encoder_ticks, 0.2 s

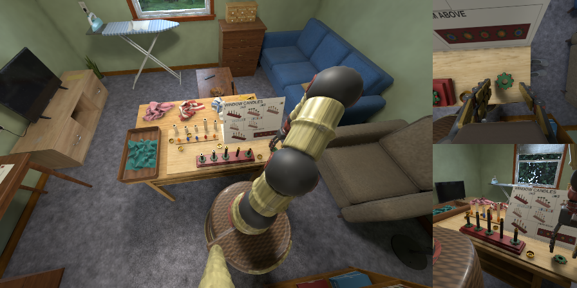R joints 59 17 38 96 0 30 -39, 294 -441 71, 0 0 -100, -34 -94 0, 70. Torso joints 249. Camera 36 154 926, 46 -23 -86, -45 -89 0
2721,2239,2480,3137,2048,2384,1600,70,249

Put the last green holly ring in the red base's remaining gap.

2721,2245,2483,3135,2047,2376,1601,69,249
